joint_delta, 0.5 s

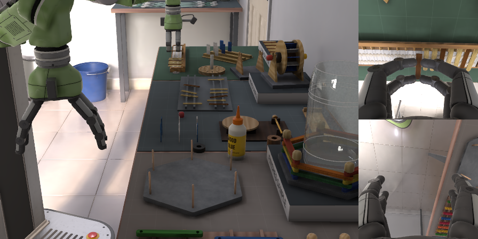R joints 30 -11 80 40 125 141 69, 461 -416 129, 0 0 -100, 89 45 0, 126, tips 18 -74 147, 18 74 147, -18 74 147, -18 -74 147. L joints 62 -10 77 28 38 -115 86, 289 591 38, 0 0 -100, 34 -94 0, 6, tips 18 11 130, 18 -10 131, -18 -11 131, -18 11 131. Torso joints 719. Base. Camera 951 -1079 503, -33 86 -39, 93 35 -1

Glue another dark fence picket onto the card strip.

L498508480499487521496494t500498498i500504497m500504497r500494497 B500500500
